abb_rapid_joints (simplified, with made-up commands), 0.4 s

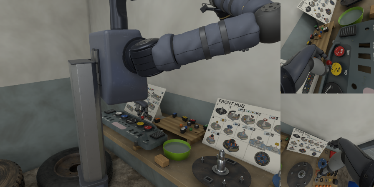R joints 110 47 -75 115 80 -97 66, 490 -165 1439, 0 0 -100, 100 0 0, 96, tips 15 -12 123, 21 106 124, 4 106 125, -13 107 122, -28 104 102. L joints -26 90 -32 116 4 -6 56, 305 366 975, -1 1 -100, -81 58 1, 6, tips 15 -33 124, 15 -62 125, 6 -45 63, -10 -43 56, -22 -42 51. Torso joints 933. Base. Camera -215 -794 1492, 39 88 -27, 91 -41 -3
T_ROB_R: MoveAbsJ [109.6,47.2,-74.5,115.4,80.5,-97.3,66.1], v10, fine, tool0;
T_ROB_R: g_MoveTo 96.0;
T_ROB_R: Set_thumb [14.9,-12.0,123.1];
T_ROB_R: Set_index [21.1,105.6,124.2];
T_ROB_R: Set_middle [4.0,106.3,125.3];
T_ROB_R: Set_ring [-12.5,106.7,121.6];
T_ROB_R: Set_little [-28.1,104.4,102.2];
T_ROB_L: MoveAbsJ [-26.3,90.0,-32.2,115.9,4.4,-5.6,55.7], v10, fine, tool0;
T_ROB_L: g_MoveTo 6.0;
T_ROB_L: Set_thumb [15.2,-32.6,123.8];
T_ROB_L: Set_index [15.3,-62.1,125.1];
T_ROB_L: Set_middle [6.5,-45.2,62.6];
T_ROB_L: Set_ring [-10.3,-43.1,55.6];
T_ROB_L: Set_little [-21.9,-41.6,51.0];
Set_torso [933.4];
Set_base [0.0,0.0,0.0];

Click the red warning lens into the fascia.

T_ROB_R: MoveAbsJ [109.4,47.2,-74.2,115.3,80.4,-97.5,66.0], v10, fine, tool0;
T_ROB_L: MoveAbsJ [-2.4,92.7,-59.3,115.5,-50.2,-3.6,109.3], v300, fine, tool0;
T_ROB_L: g_MoveTo 0.0;
T_ROB_L: Set_thumb [16.2,-44.8,120.6];
T_ROB_L: Set_index [17.2,-50.0,121.5];
T_ROB_L: Set_middle [6.5,-45.2,62.5];
T_ROB_L: Set_ring [-10.6,-43.5,55.3];
T_ROB_L: Set_little [-21.2,-40.8,51.2];
Set_base [0.0,0.1,0.0];
